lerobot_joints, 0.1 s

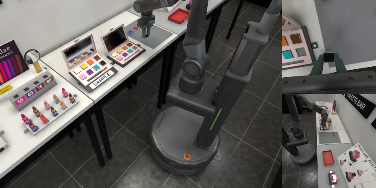R joints 9 18 99 -1 64 11, 429 -124 928, -1 -1 -100, -33 -94 1, 28. Torso joints 353. Camera -49 921 1708, 28 -58 -77, -89 -45 1
{"j1.pos": 8.7, "j2.pos": 17.8, "j3.pos": 98.9, "j4.pos": -0.5, "j5.pos": 63.6, "j6.pos": 10.8, "grip.pos": 25, "t1.pos": 353.0}

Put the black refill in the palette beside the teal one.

{"j1.pos": 1.7, "j2.pos": 18.9, "j3.pos": 98.0, "j4.pos": 0.3, "j5.pos": 63.2, "j6.pos": 14.1, "grip.pos": 24, "t1.pos": 353.0}
